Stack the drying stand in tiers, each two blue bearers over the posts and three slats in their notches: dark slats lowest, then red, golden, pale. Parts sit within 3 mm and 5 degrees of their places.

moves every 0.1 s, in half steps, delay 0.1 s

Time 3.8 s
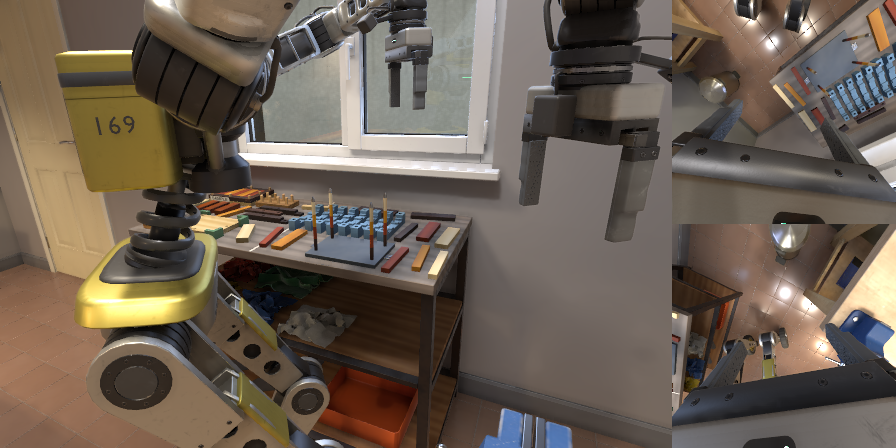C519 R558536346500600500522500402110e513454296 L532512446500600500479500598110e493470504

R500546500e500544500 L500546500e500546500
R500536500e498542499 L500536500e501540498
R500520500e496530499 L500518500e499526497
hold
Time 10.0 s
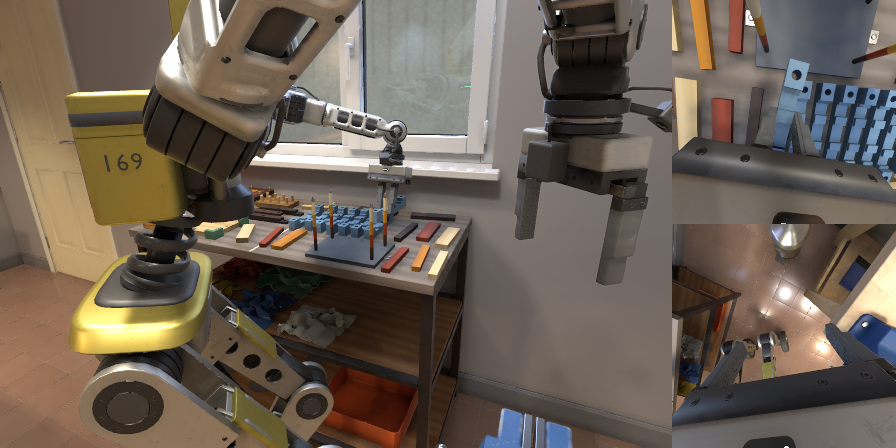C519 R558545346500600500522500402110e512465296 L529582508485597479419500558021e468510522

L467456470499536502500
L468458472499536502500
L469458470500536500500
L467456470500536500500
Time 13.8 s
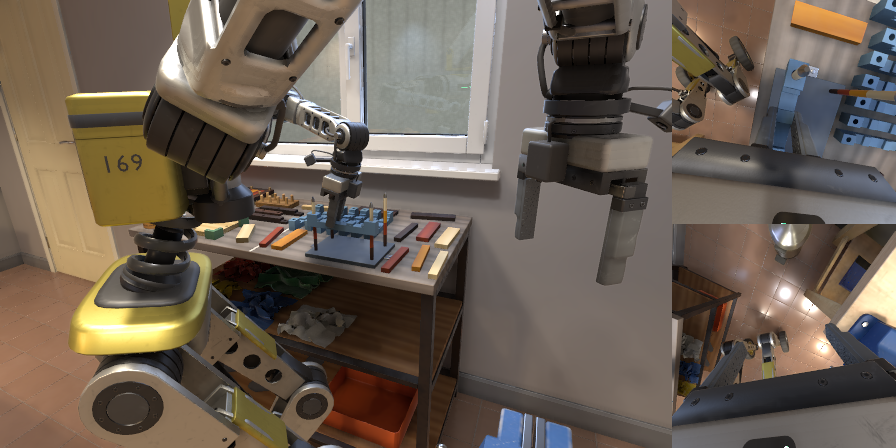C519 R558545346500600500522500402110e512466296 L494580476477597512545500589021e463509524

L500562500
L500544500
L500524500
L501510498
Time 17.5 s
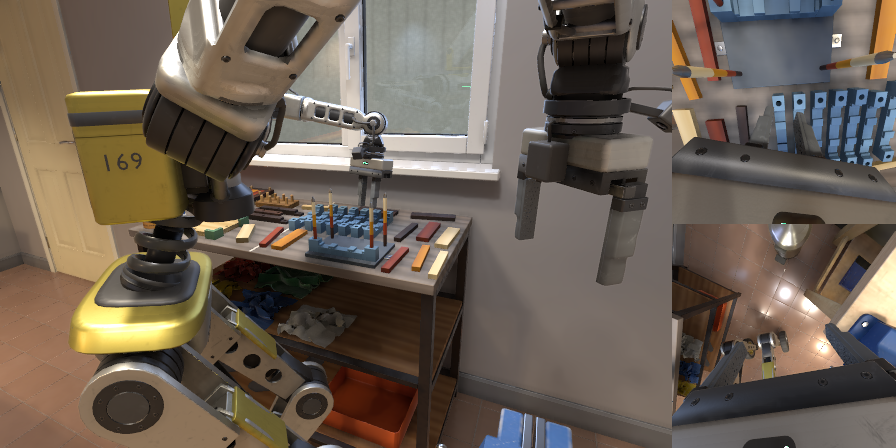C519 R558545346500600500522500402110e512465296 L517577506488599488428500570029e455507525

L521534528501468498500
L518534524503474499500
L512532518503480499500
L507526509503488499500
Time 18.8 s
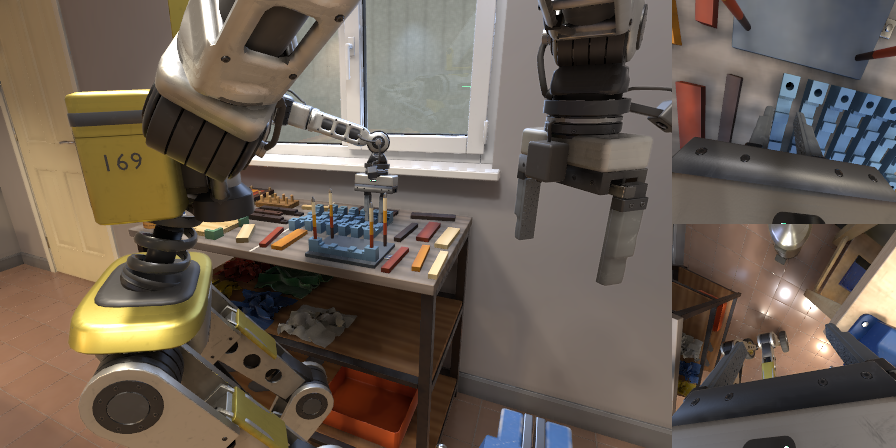C519 R558545346500600500522500402110e512465296 L523591513493599488411500546029e459511524

L503532499
L500520500
hold
L500502500
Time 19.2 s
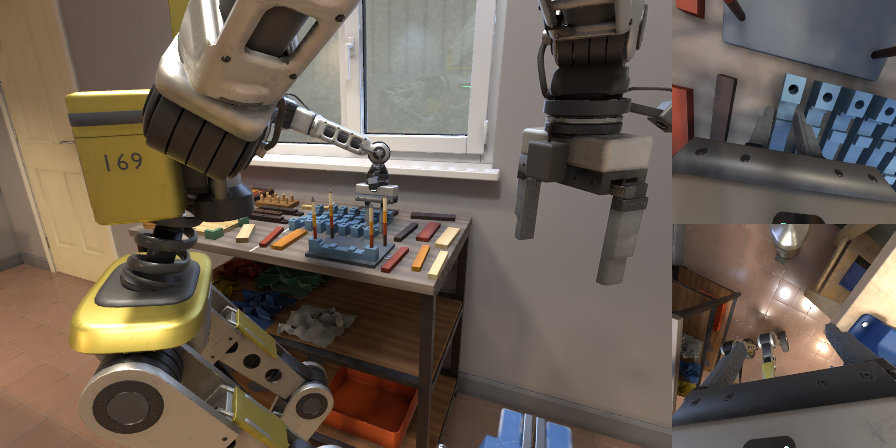C519 R558545346500600500522500402110e512465296 L523598513493599488411500546029e461513524

hold
L502500501500500500471
hold
hold
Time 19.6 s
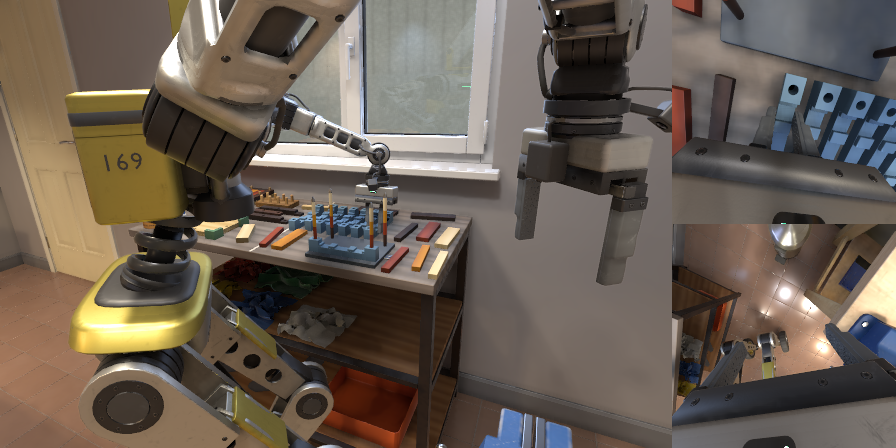C519 R558545346500600500522500402110e512465296 L523598513493599488411500546021e461514524

hold
L499494497
L499482497498498499500
L501462498500494500500
L500440496500488500500
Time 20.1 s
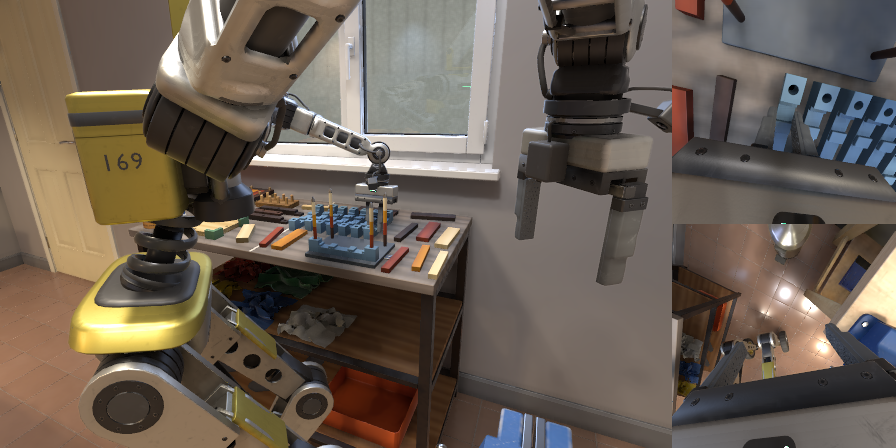C519 R558545346500600500522500402110e512465296 L523597513494599487411500545021e461513524

L497418490500482500500
L496404483500474500500
L497400481500466500500
L495400479500462500500
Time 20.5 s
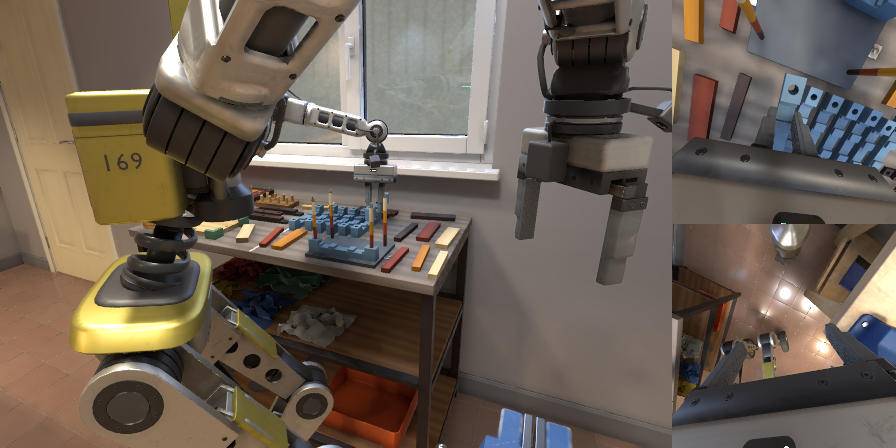C519 R558545346500600500522500402110e512465296 L523580511496599487406500533021e455509525

L495406479500462500500
L495418479499462502500
Re499500502 L495440479499462502500e491482501
L495462479500462500500
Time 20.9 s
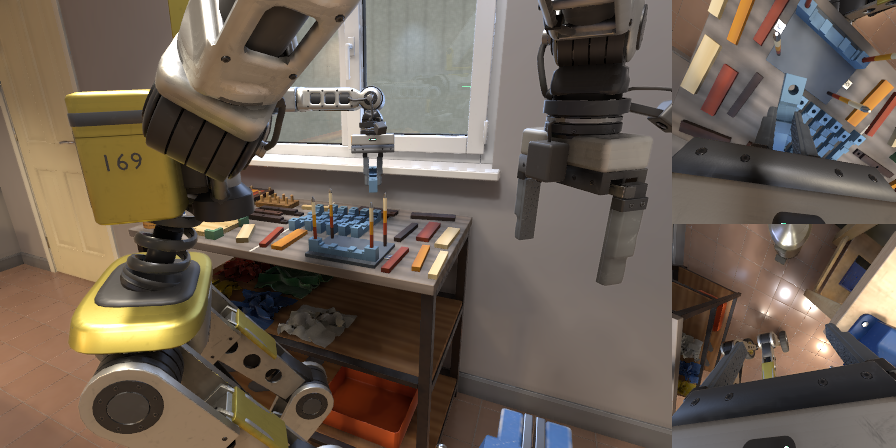C519 R558545346500600500522500402110e512465296 L522560507499599486400500505021e451505526

L497480480500462500500
L495492479500462500500
L495498479500462500500
L495500479500462500500
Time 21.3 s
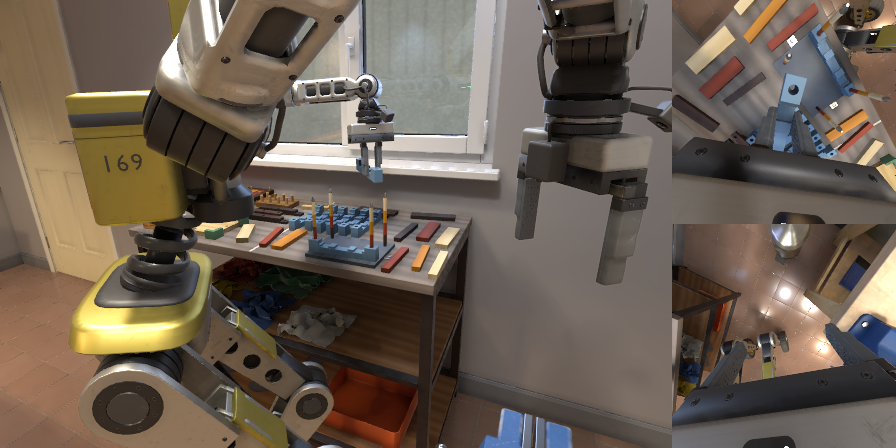C519 R558545346500600500522500402110e512465297 L521555502503599487403500476021e449504526

L497500480500462500500
L497500481500462500500
L495500481500462500500
L493500480500462500500
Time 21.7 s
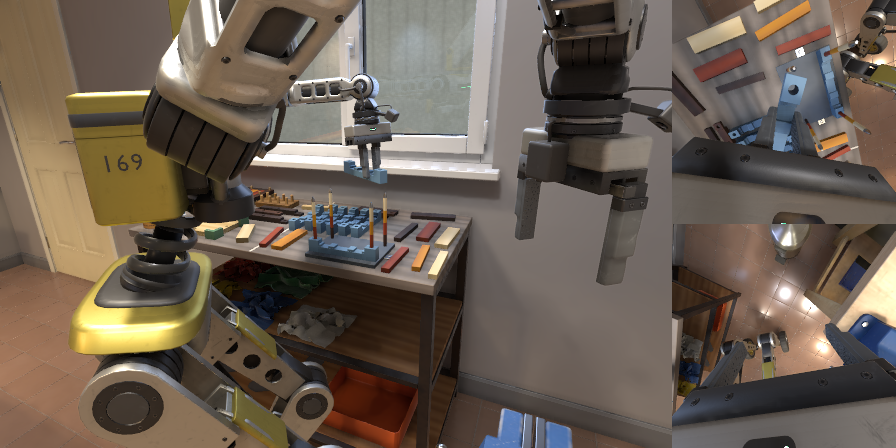C519 R558545346500600500522500402110e512465297 L520555498507599488412500453021e447504526

L495500479500462500500
L495500479500462500500
L495500479500462500500
L495500481500464500500
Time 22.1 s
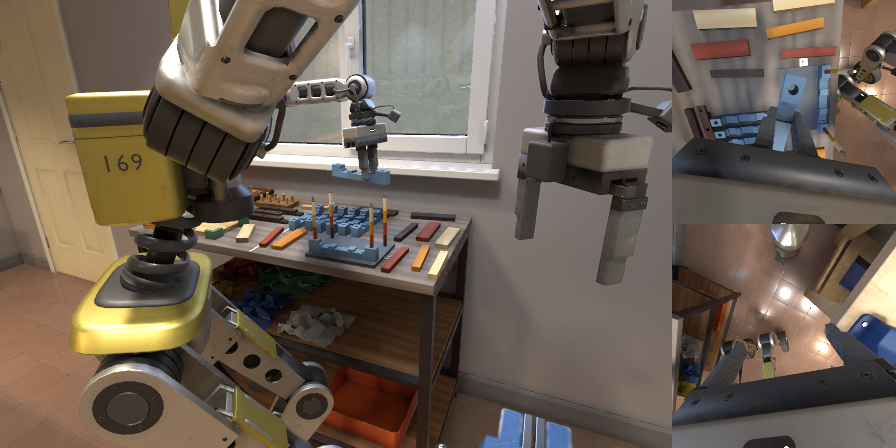C519 R558545346500600500522500402110e512465297 L519555493510599490431500428021e447504526

L496502483500468500500
L496508488500474500500
L497512492500482500500
L498514495499490502500
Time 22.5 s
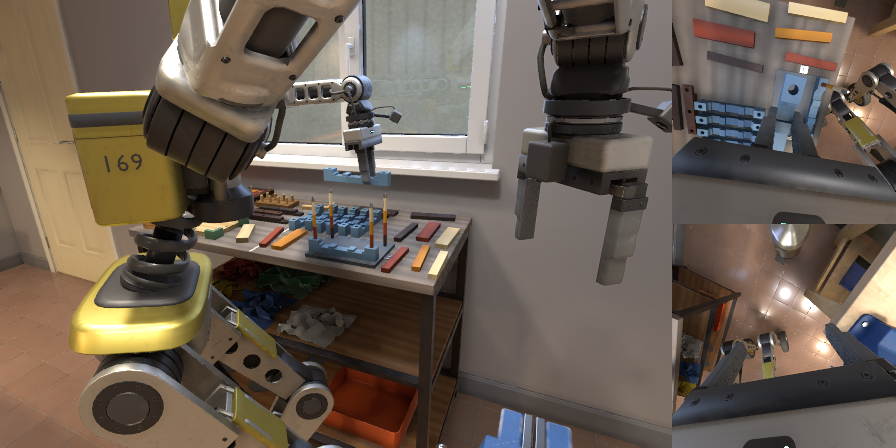C519 R558545346500600500522500402110e512465297 L518555490512599493449500414021e447504526

L499512497
hold
L500502500
hold
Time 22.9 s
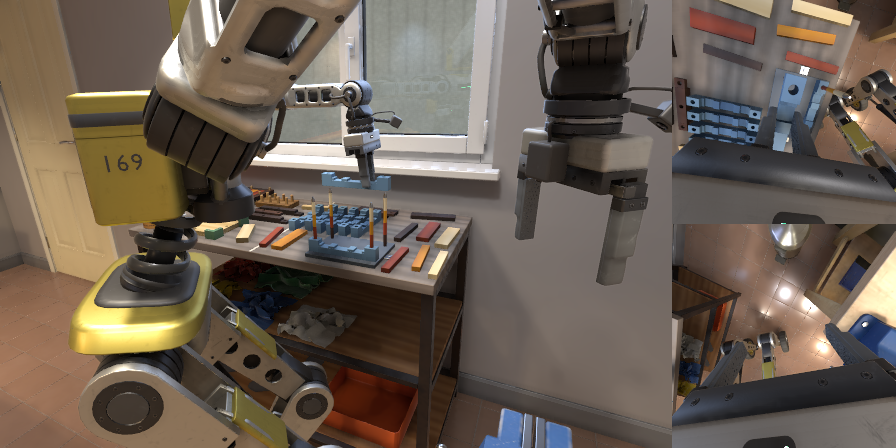C519 R558545346500600500522500402110e512465297 L518558489512599493454499411021e447505526

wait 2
L502502501
L504508500501498498500
L504518500
L501530498500500500500
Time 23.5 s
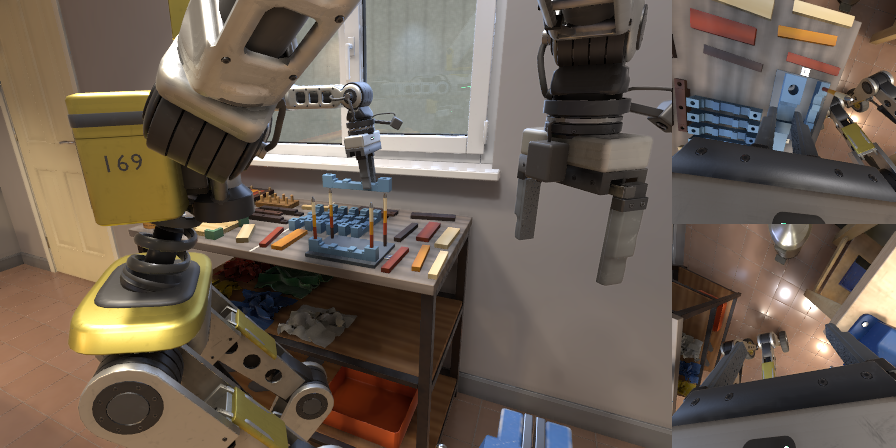C519 R558545346500600500522500402110e512465297 L518560489513599494455500411021e447505526

L500544500
L500558500
L499568502
L500574500e514506501
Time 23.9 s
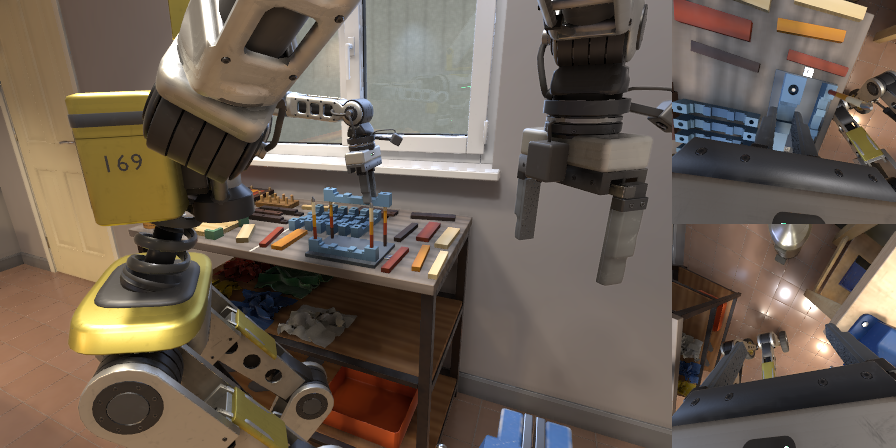C519 R558545346500600500522500402110e512465297 L518570489513599493455500411021e448507526

L500576500
L502574501
L497572501
L498562499
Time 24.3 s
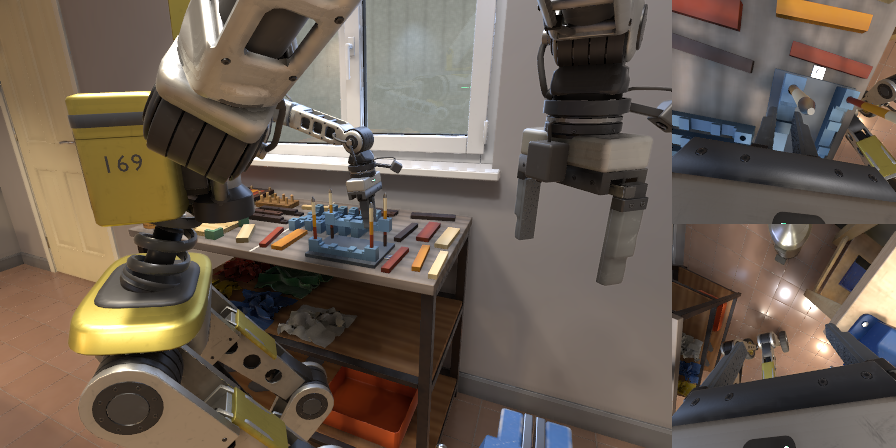C519 R558545346500600500522500402110e512465296 L519587489513599493455500411021e451509525

L500542500
L500524500
hold
L500502500
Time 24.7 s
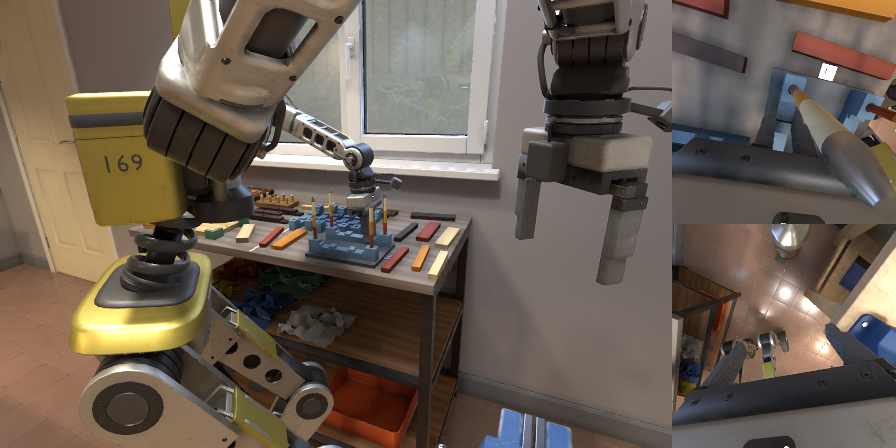C519 R558545346500600500522500402110e512465296 L518595489513599493455500411021e454511525

hold
hold
L500498500500500500513
hold
hold
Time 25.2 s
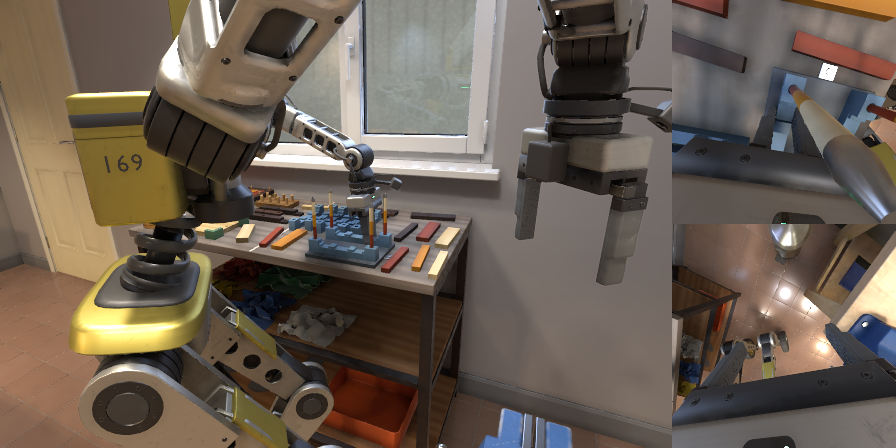C519 R558545346500600500522500402110e512465296 L518595489513599493455500411034e454512525

hold
L500496500
L500486500
L500468500
L500446500
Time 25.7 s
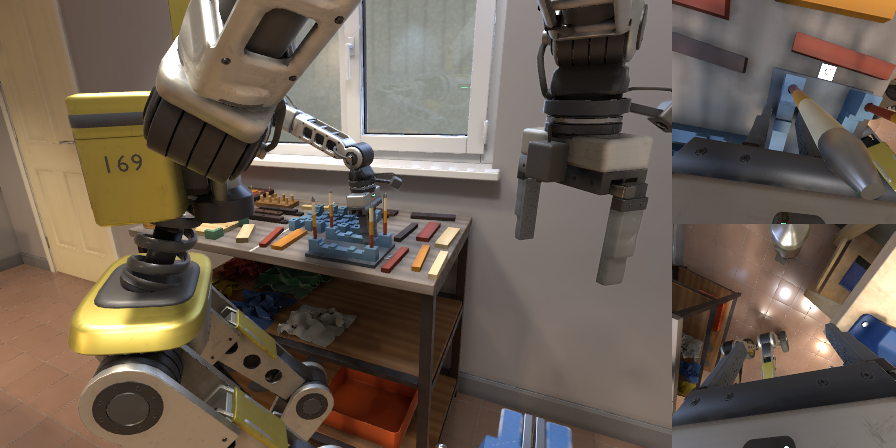C519 R558545346500600500522500402110e512465297 L518594489513599493455500411034e454511525

L500424500
L500406500
L502402501500498500497
L505408504500494500500
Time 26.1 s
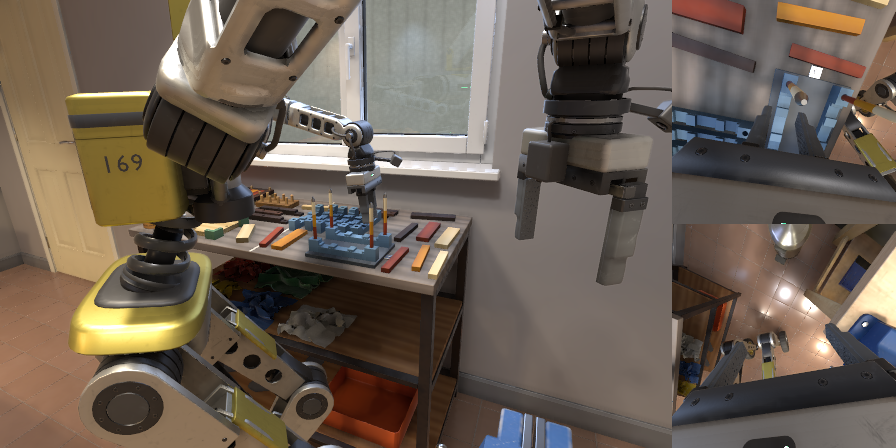C519 R558545346500600500522500402110e512465297 L518581489513599494455500411034e449508526

L508422507501486503500
L515438512500478504500
L519454516501472503500
L522468520501468503500e519486497
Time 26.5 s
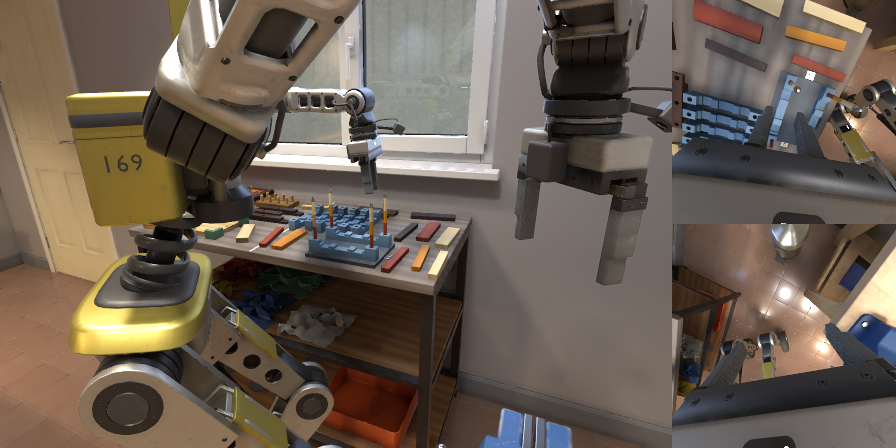C519 R558545346500600500522500402110e512465297 L520561490512599495464500407031e449505526

L524476520500464504500
L526482521500462504500
L524488522501462503500
L524494522501464503500
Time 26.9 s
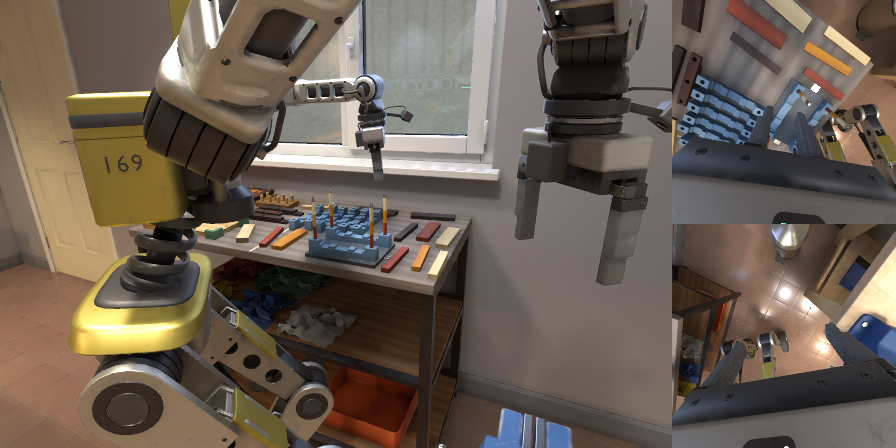C519 R558545346500600500522500402110e512465296 L525555495510599499489500401031e454503525

L524498520500464504500
L526500521500464504500
L524500520499462502500
L524500520499462502500
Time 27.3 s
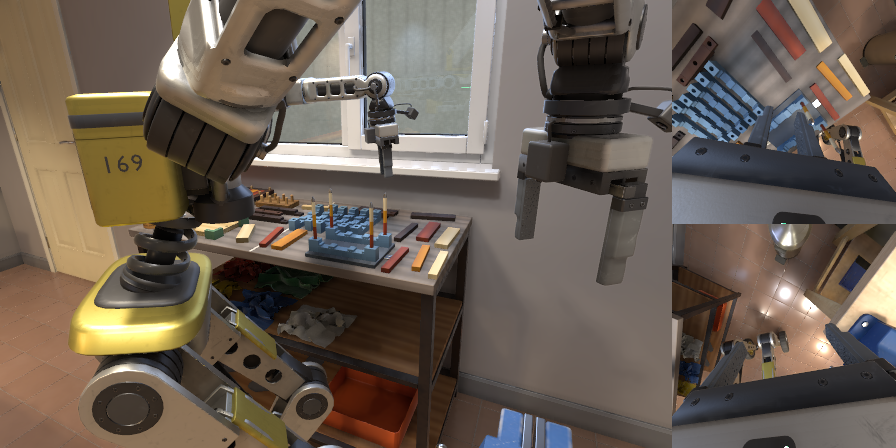C519 R558545346500600500522500402110e512465297 L530554499507600501516500401031e459502524

L524500520499464504500
L524500520499464504500
L524506520499464502500
L522518520499464502500e522496494
